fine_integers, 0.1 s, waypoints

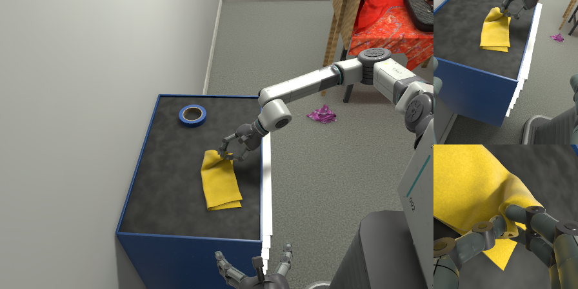R 568 -361 1015, 71 17 -68, 63 -59 51, 0, tips 0 -7 142, 12 8 144, -12 8 144. L 468 95 1227, 17 -85 -50, -97 -23 6, 126, tips 0 75 145, 12 -74 147, -12 -74 147. Camera 481 412 1935, 10 -66 -74, -99 -9 -5
56808,-36082,101505,23655,13019,11433,0,0,-656,14199,1152,751,14420,-1151,760,14435,46801,9481,122727,18027,-13707,9874,12610,0,7515,14544,1152,-7404,14655,-1152,-7403,14656

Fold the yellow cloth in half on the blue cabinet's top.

56018,-36530,101013,23781,10980,10195,0,0,1601,12672,1152,-1200,13375,-1151,-1240,13391,46788,9493,122736,18015,-13704,9891,12610,0,7515,14544,1152,-7404,14655,-1152,-7403,14656
